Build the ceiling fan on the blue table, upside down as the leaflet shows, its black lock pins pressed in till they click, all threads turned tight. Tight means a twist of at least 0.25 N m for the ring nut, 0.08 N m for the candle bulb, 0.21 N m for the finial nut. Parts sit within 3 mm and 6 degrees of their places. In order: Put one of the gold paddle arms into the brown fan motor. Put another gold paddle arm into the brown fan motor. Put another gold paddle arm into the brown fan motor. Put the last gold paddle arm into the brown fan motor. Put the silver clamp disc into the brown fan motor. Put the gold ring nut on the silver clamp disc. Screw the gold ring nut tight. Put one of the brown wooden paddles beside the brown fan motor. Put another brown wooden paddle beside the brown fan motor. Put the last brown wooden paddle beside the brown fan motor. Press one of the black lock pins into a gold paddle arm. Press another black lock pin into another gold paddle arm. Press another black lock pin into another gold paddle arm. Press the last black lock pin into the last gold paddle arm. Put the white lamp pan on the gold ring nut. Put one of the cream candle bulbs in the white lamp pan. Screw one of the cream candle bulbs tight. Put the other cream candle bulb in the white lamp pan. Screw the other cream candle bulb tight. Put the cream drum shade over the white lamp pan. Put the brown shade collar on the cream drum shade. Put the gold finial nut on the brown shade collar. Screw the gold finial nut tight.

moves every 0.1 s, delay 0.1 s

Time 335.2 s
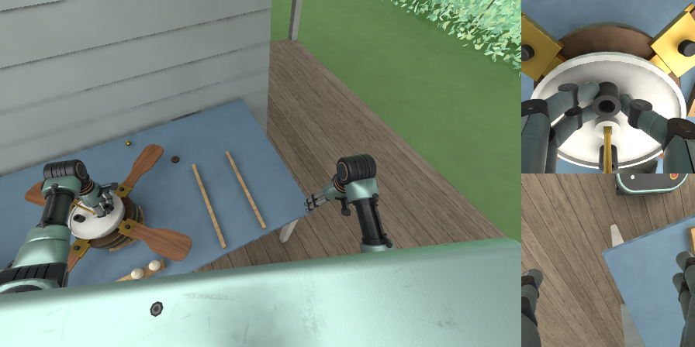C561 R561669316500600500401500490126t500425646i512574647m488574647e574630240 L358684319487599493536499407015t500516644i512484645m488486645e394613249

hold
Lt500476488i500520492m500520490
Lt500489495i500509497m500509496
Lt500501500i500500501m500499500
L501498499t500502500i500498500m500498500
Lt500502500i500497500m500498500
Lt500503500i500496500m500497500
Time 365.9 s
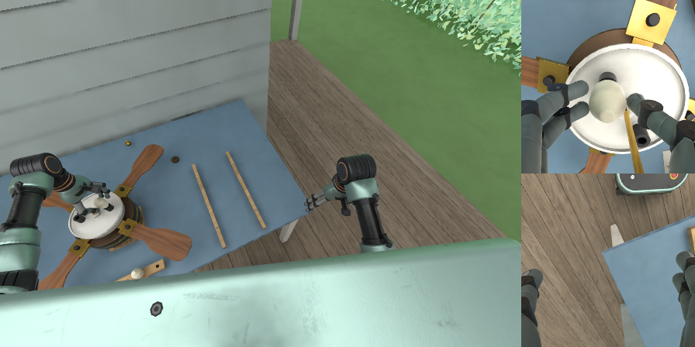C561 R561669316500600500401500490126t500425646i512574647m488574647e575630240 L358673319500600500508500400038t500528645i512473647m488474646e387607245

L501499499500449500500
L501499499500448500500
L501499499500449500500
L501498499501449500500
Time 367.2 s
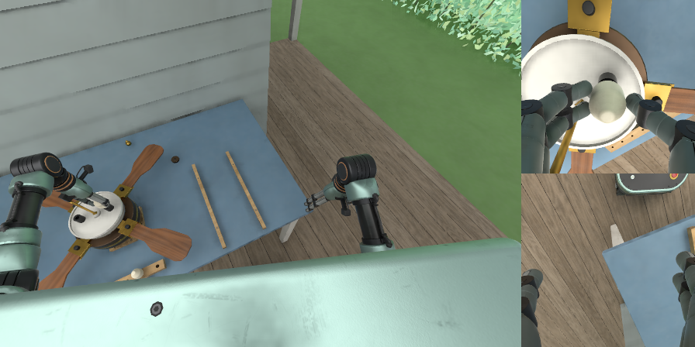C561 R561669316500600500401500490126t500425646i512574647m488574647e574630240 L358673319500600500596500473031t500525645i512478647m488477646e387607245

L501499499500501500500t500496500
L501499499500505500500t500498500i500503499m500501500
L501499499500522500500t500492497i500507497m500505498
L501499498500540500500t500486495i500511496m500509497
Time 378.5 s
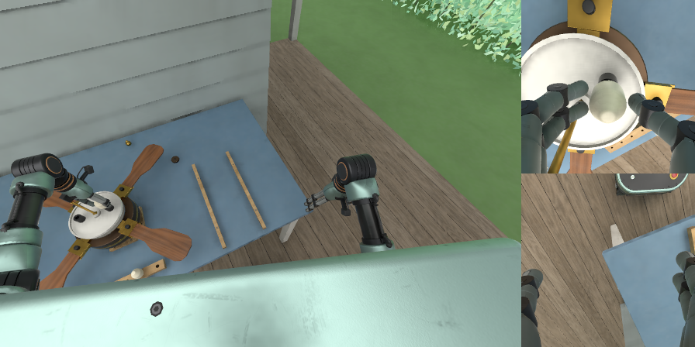C561 R561669316500600500401500490126t500425646i512574647m488574647e574630240 L358674319500600500596500474039t500529646i512473647m488473646e387607245

L501498499500501501500t500495500i500505500
L501498499500502501500t500495500i500505500m500504500
Lt500495500i500505500m500504500
L501499499500501500500t500500499i500505500m500504500
L501499499500505500500t500501500i500501500m500504500
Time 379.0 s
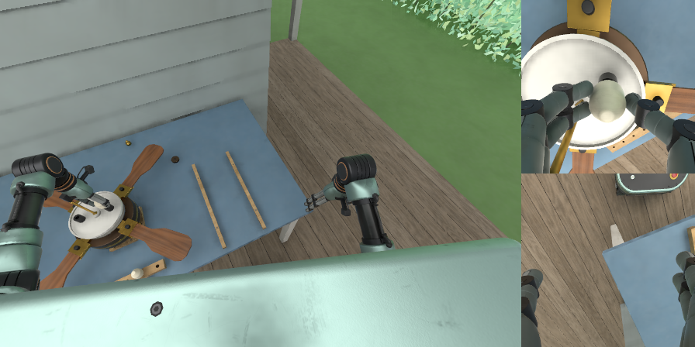C561 R561669316500600500401500490126t500425646i512574647m488574647e574630240 L358673319499600500596501472029t500524646i512478647m488478646e387607245

L501499499500522500500t500493498i500504498m500502499
L501499499500540500500t500486496i500508497m500505498
L501499499500549500500t500485495i500510497m500507498
L500499499500551500500t500488496i500508497m500506498
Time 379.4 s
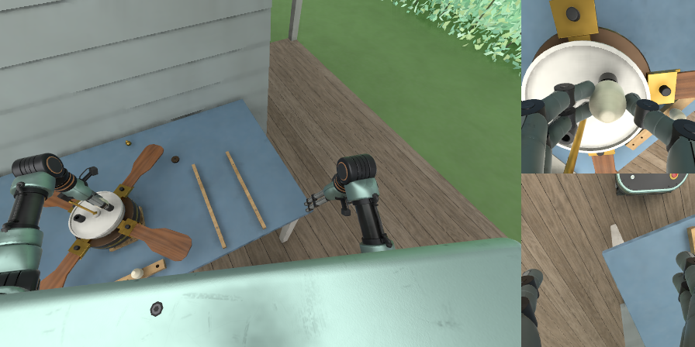C561 R561669316500600500401500490126t500425646i512574647m488574647e575630240 L358674319499600500576500436026t500522645i512479646m488479646e387607245

L500499499500550500500t500488496i500510497m500508498
L500499499500551500500t500486495i500511496m500509497
L500499499500552500500t500485495i500512496
L500499499500551500500
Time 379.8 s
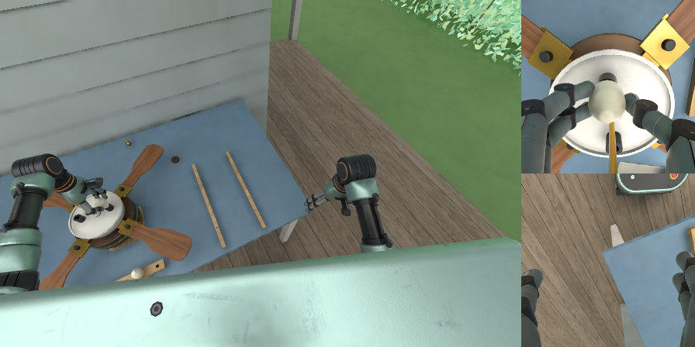C561 R561669316500600500401500490126t500425646i512574647m488574647e574630240 L358674319500600500511500401026t500522645i512479646m488480646e387607245

L500499499500550500500
L500499499500547500500
L501499500500530500500
hold
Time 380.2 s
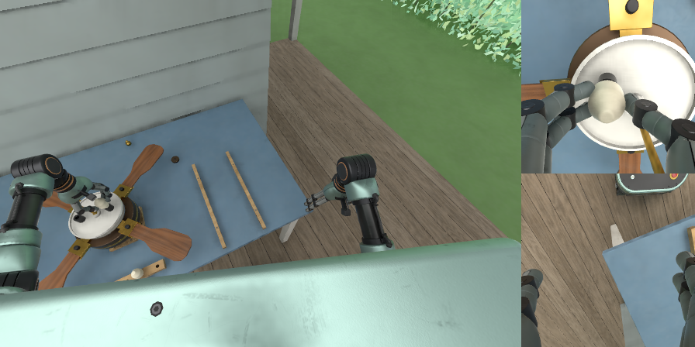C561 R561669316500600500401500490126t500425646i512574647m488574647e574630240 L357674319500600500449500414025t500522645i512479646m488480646e387607245

Lt500488496i500510497m500507498
Lt500490497i500508498m500505499
hold
L501499499
Lt500495499i500504499m500503499
Lt500500499i500501500m500501500
L501499499500499501500t500501500i500499500m500499500
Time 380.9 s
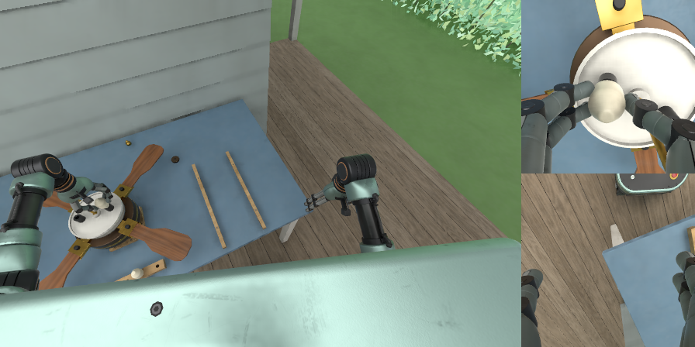C560 R561669316500600500401500490126t500425646i512574647m488574647e574630240 L358674319500600500441500419027t500523645i512479647m488479646e387607245

L501499499500498501500t500502500i500497500m500497500
L501499499500487500500t500503500i500496500m500496500
L501499499500467500500t500503500i500496500m500496500
L501499499500454500500t500503500
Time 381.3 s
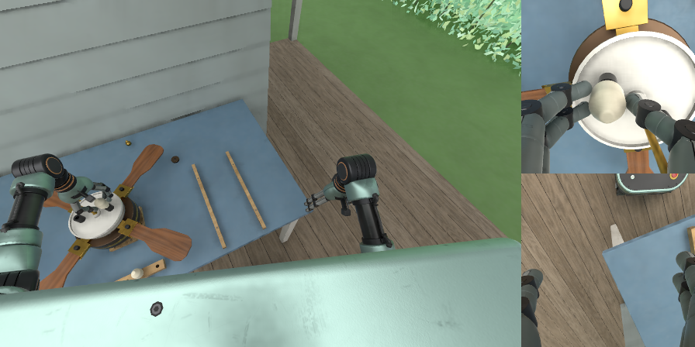C561 R561669316500600500401500490126t500425646i512574647m488574647e574630240 L358674319499600500462500407034t500526645i512475647m488475646e387607245

L501498499500450500500i500498500m500498500
L501498499500450500500
L502499499501449500500i500499500m500499500
L502499499501448500500m500499500
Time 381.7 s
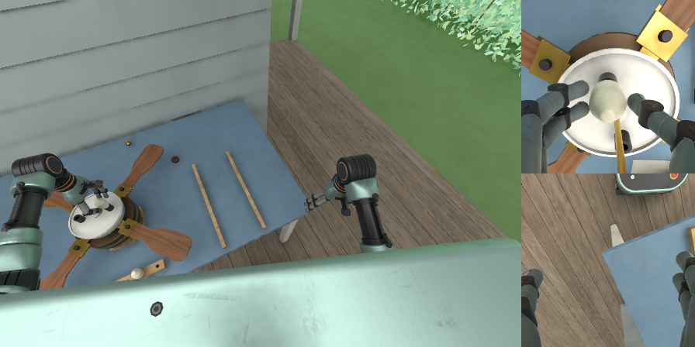C561 R561669316500600500401500490126t500425646i512574647m488574647e574630240 L358674319500600500535500406038t500528645i512473647m488474646e387607245

L501498499500448500500
L501498499500450500500
L501499500501450500500
L501499500501462500500
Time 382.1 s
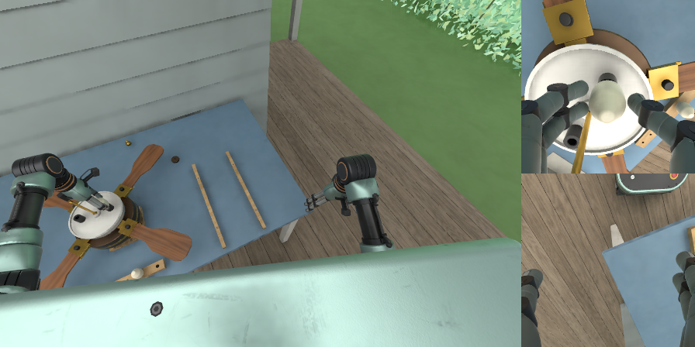C561 R561669316500600500401500490126t500425646i512574647m488574647e574630240 L358674319500600500591500458038t500528645i512473647m488473646e387607245

L501499499500481500500
hold
hold
L501498499500501500500t500496500i500504500m500504500
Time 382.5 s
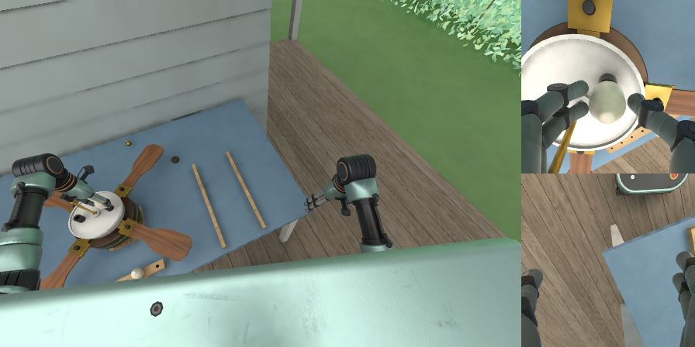C561 R561669316500600500401500490126t500425646i512574647m488574647e574630240 L358674319500600500597500474038t500528645i512473647m488473646e387607245

Lt500495500i500505500
L501498499500502500500t500495500i500505500m500504500
Lt500495500i500505500m500504500
Lt500501500i500504500m500504500
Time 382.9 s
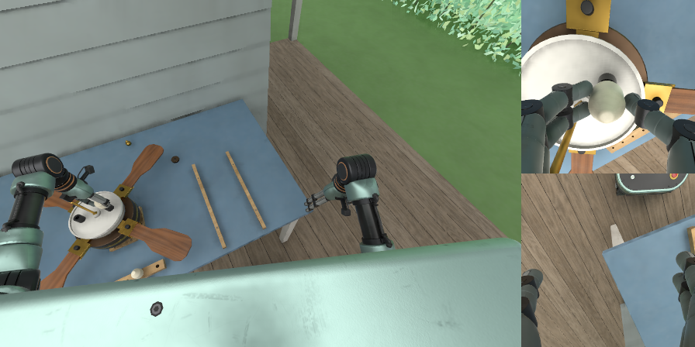C561 R561669316500600500401500490126t500425646i512574647m488574647e574630240 L358674319500600500596500472029t500523646i512478647m488477646e387607245

L500499499500505501500t500499500i500501500m500501500
L500499498500522500500t500493498i500504498m500503499
L501499498500540500500t500486495i500508497m500506498
L500499498500549500500t500483494i500511497m500510497
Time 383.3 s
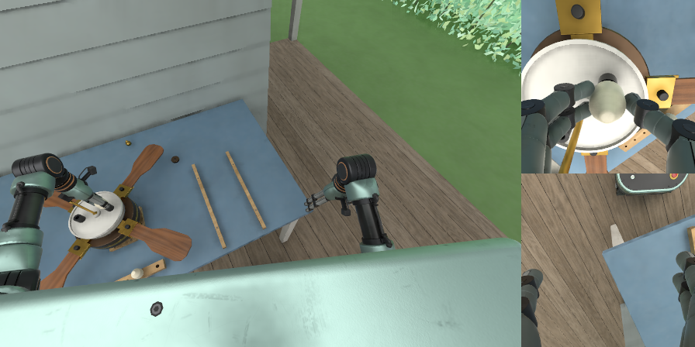C561 R561669316500600500401500490126t500425646i512574647m488574647e574630240 L358674319500600500583500444027t500522645i512479646m488479646e387607245

L500499499500552500500i500511497m500511497
L500499499500552500500
L500499499500550500500
L500499499500551500500
